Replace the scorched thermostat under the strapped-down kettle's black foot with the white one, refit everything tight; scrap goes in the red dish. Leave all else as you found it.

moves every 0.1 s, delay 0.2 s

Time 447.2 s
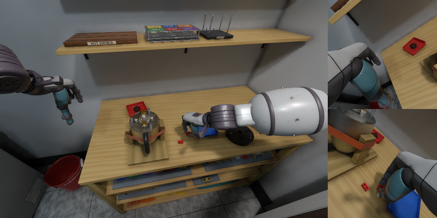C542 R530630355497600505449494586001t522542653i524572655m508555581e650537299 L411583344500600500518500402072t522505653i521380654m508446593e335539235 E490542

R463449499500506500500e471474527
R462449499500506500500e469471527
R461449499500507500500e466468527
R460452500500507499500e461468528
R453463500500507499500e450473533
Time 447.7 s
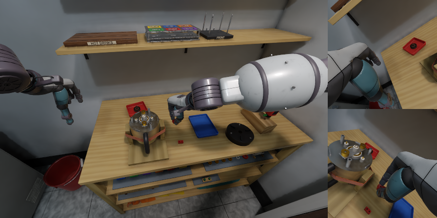C542 R511604354497600505458494591001t522542653i524572655m508555581e637524312 L411583344500600500518500402072t522505653i521380654m508446593e335539235 E490542

R445479499500509500500e438480538
R439491498500510500500e428484539
R437498499500510500500e424489536
R443504499500509500500e430497529
R454510498500507500500e441501521
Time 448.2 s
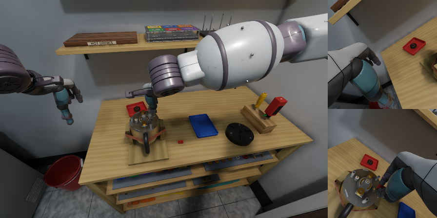C542 R484591353498600505473495596001t522542653i524572655m508555581e609512329 L411583344500600500518500402072t522505653i521380654m508446593e335539235 E490542

R473516499501504500500
R491520499
R501516499
hold
R501501501
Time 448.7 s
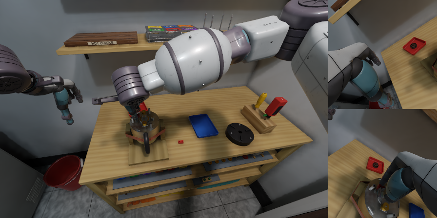C542 R468598352499600505482495598001t522542653i524572655m508555581e584513339 L411584344500600500518500402072t522505653i521380654m508446593e335539235 E490542

hold
hold
hold
R501500500500504501500
R501501501500507501500
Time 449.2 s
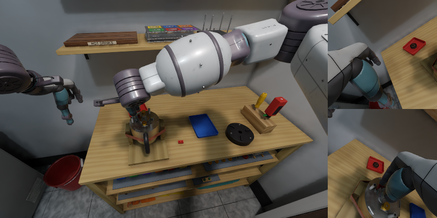C542 R468599353499600505481495598001t522542653i524572655m508555581e584514339 L411583344500600500518500402072t522505653i521380654m508446593e335539235 E490542

R501502500
R500503500
R500504500
R500505500
R500504500
